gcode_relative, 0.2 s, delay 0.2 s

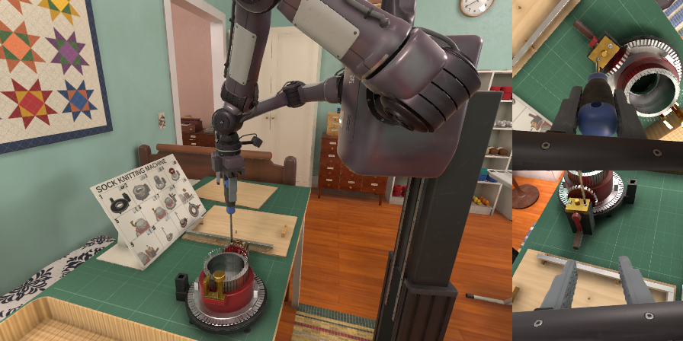R 493 -218 223, -13 75 -64, 99 17 0, 44. L 432 -9 262, 0 0 -100, -52 86 0, 33. Base. Camera 284 657 560, 11 -94 -32, -99 -11 0

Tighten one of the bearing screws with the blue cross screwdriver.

T2 G91 G1 X-0.1 Y0.0 Z0.4 A0.0 B0.0 C0.0 S0.0
